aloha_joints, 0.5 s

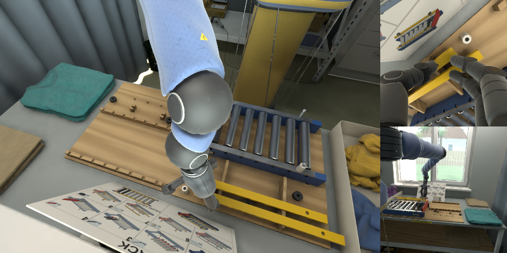R joints 95 26 -126 69 -57 25 -83, 923 -231 104, -7 15 -99, -77 -64 -4, 22, tips 0 -23 177, 15 21 178, -15 22 178. Torso joints 820. Base. Camera 1105 -226 653, -57 -14 -81, -24 97 0
[1.667, 0.450, -2.193, 1.201, -0.987, 0.433, -1.452, 0.14, 0.000, -0.023, 0.177, 0.015, 0.021, 0.178, -0.015, 0.022, 0.178, 0.820, 0.000, 0.000, 0.000]

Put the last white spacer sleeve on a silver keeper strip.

[1.645, 0.467, -2.206, 1.079, -1.076, 0.552, -1.872, 0.14, 0.000, -0.023, 0.177, 0.015, 0.021, 0.178, -0.015, 0.022, 0.178, 0.819, 0.000, 0.000, 0.000]
